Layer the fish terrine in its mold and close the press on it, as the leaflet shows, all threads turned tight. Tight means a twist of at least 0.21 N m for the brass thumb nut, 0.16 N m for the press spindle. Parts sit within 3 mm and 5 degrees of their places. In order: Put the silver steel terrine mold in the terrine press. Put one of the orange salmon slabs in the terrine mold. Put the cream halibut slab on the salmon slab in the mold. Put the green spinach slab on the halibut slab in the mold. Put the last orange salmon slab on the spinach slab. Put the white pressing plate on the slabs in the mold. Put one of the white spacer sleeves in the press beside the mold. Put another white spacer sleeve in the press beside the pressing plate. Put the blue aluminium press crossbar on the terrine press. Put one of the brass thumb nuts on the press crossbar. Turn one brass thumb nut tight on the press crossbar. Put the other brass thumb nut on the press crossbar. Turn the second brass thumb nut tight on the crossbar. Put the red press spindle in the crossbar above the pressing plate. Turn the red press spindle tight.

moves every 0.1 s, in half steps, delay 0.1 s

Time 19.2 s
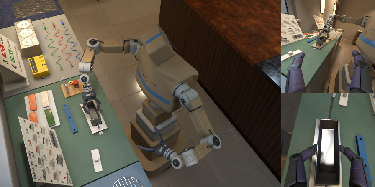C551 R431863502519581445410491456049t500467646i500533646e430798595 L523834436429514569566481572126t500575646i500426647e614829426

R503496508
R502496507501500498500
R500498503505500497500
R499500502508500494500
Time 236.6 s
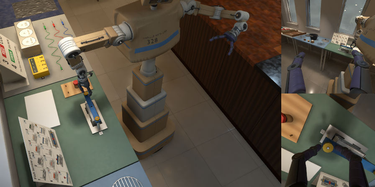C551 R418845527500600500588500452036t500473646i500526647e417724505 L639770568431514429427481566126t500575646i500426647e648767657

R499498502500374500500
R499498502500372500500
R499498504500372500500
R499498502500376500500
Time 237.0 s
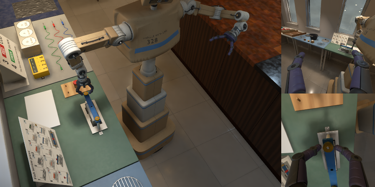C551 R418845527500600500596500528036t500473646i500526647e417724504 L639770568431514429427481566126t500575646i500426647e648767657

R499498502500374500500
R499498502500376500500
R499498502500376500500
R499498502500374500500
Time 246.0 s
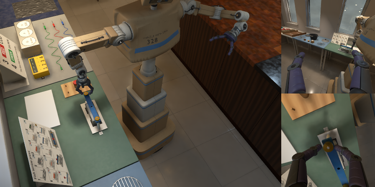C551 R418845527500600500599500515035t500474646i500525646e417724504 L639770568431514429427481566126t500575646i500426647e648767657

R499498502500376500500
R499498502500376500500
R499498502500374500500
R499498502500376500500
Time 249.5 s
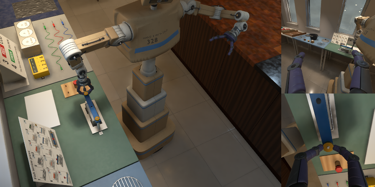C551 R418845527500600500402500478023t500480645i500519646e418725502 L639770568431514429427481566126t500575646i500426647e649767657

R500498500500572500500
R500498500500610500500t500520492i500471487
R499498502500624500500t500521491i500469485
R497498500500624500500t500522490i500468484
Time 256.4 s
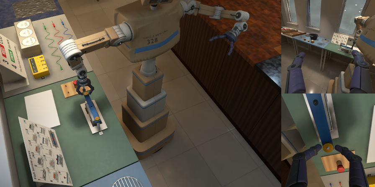C551 R418846527500600500401500484036t500474646i500526646e418725502 L639770568431514429427481566126t500575646i500426647e648767657

hold
hold
Rt500506500i500496501
hold
Rt500506500i500495500
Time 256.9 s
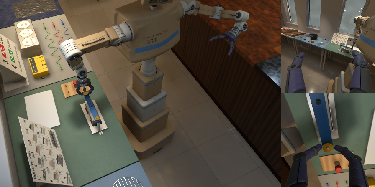C551 R418846527500600500403500478031t500477646i500525647e418725502 L639770568431514429427481566126t500575646i500426647e648767657

Rt500500499i500494500
R499498502i500494499
Rt500508498i500492498
Rt500518494i500481492
Rt500525490i500469485
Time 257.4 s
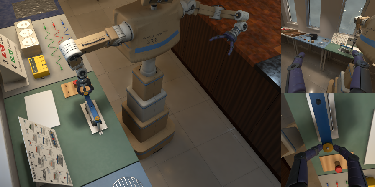C551 R418846527500600500403500478025t500479646i500521647e418725502 L639770568431514429427481566126t500575646i500426647e648767657

Rt500525489i500466483
Rt500525489i500466483
Rt500524489
hold
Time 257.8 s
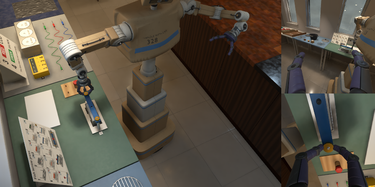C551 R418846527500600500403500478022t500481646i500520647e418726502 L639770568431514429427481566126t500575646i500426647e648767657

R499498502500526500500
R499498502500572500500
R497498503500608500500
R497498503500622500500
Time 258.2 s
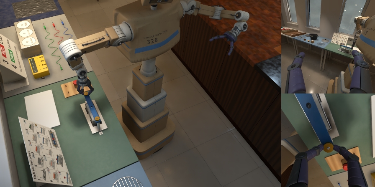C551 R418846527500600500400500500022t500481646i500520647e418725502 L639770568431514429427481566126t500575646i500426647e648767657

R497498503500628500500
R497498503500624500500
R497498503500626500500
R499498504500626500500
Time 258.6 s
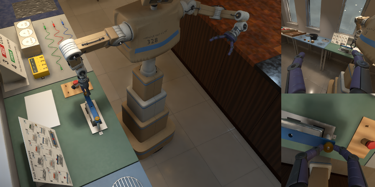C551 R418846527500600500444500583022t500481646i500520647e418725503 L639770568431514429427481566126t500575646i500426647e648767657

R499498504500626500500
R500496503500626500500
R500496503500626500500
R500498503500626500500
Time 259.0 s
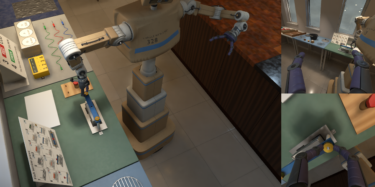C551 R418846527500600500529500596022t500481646i500520647e417725503 L639770568431514429427481566126t500575646i500426647e648767657

R500498503500624500500
R500496503500626500500
R500496503500626500500
R500498503500626500500
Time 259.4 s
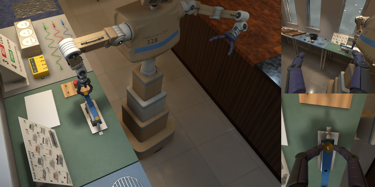C551 R418846527500600500592500538022t500481646i500520647e417725504 L639770568431514429427481566126t500575646i500426647e648767657

R500498503500626500500
R502498501500626500500
R502498501500626500500
R502496501498626499500
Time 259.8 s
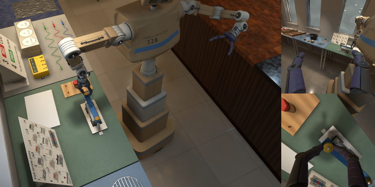C551 R418846527500600500588501453022t500481646i500520646e416724504 L639770568431514429427481566126t500575646i500426647e648767657

R500498500498626499500
R500498500500628500500
R500496500500624500500
R500498500500626500500
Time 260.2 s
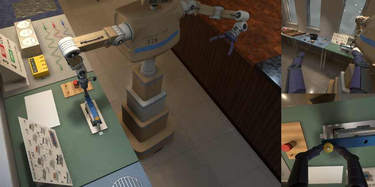C551 R418846527500600500519500402022t500481646i500520647e416724505 L639770568431514429427481566126t500575646i500426647e649767657

R499498502498626499500
R499496502500626500500
R499498502500600500500
R499498502500554500500
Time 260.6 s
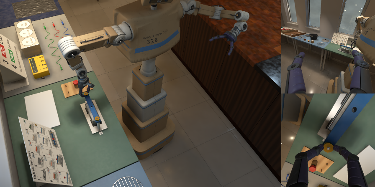C551 R418846527500600500437500422022t500481646i500520647e416724506 L639770568431514429427481566126t500575646i500426647e648767657

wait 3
Rt500512496i500482493
Rt500499500i500499500
Rt500498500i500502500
R499498502t500497500i500504500
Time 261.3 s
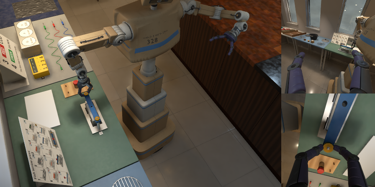C551 R418846527500600500427500431024t500480646i500520647e416724506 L639770568431514429427481566126t500575646i500426647e648767657

Rt500495500i500505500
Rt500495500
Rt500497500
hold
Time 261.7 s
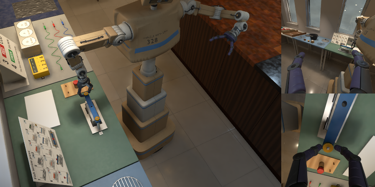C551 R418846527500600500427500431033t500475646i500525647e416724506 L639770568431514429427481566126t500575646i500426647e648767657

hold
hold
R499498502500474500500
R499498502500426500500
R499498502500390500500
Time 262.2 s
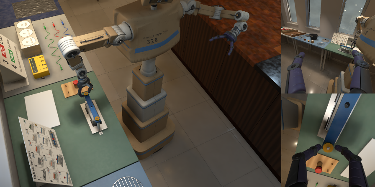C551 R418846527500600500432500427036t500473646i500526647e416724506 L639770568431514429427481566126t500575646i500426647e648767657

R500498503500374500500
R500498503500372500500
R499498502498374499500
R499498502500374500500
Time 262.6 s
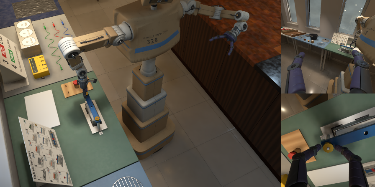C551 R418846527500600500517500401036t500473646i500526647e416724505 L639770568431514429427481566126t500575646i500426647e648767657

R497498503500374500500
R499498502500376500500
R499498502500376500500
R500498503500376500500
